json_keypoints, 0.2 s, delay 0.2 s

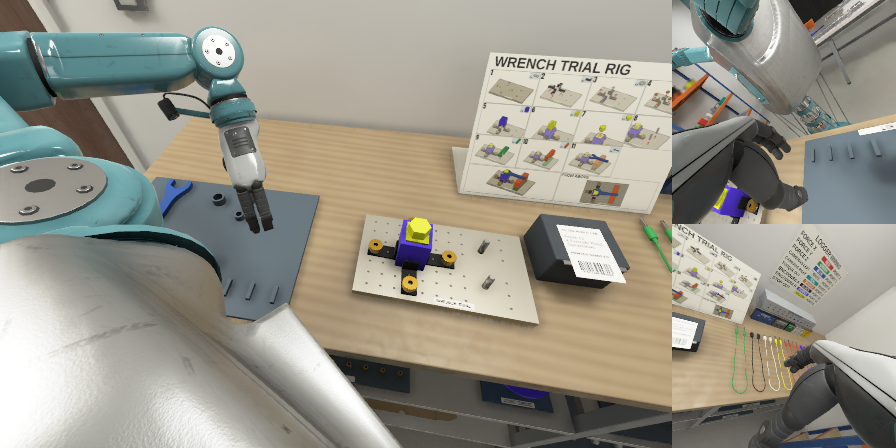R 537 -279 344, 0 1 -100, 100 0 0, 96, tips 15 -12 123, 21 106 124, 4 106 125. L 224 406 148, -1 -4 -100, 26 96 -4, 52, tips 15 -13 124, 24 -80 126, 6 -80 125. Base. Head 50 50. Camera 105 59 518, 42 49 -76, 76 -65 0
{"right": {"points": [536.5, -279.9, 464.1, 479.1, -279.1, 343.8, 595.1, -279.4, 344.4], "thumb": [15.0, -12.0, 123.1], "index": [21.2, 105.6, 124.2], "middle": [4.1, 106.3, 125.3]}, "left": {"points": [225.3, 410.9, 268.2, 233.3, 440.6, 146.7, 214.6, 371.0, 149.9], "thumb": [15.1, -13.1, 124.5], "index": [24.0, -80.0, 125.6], "middle": [6.0, -80.4, 125.4]}, "base": [0.0, 0.0, 0.000], "head": [0.868, 0.867]}

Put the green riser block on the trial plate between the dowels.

{"right": {"points": [536.7, -279.9, 464.5, 479.3, -279.0, 344.2, 595.3, -279.3, 344.8], "middle": [4.0, 106.3, 125.3]}, "left": {"points": [210.1, 424.2, 268.1, 219.6, 453.6, 146.6, 197.8, 384.7, 149.8], "thumb": [15.2, -12.7, 124.5], "index": [24.0, -79.4, 125.6], "middle": [6.2, -80.7, 125.4]}, "base": [0.1, -0.2, 0.000], "head": [0.866, 0.866]}
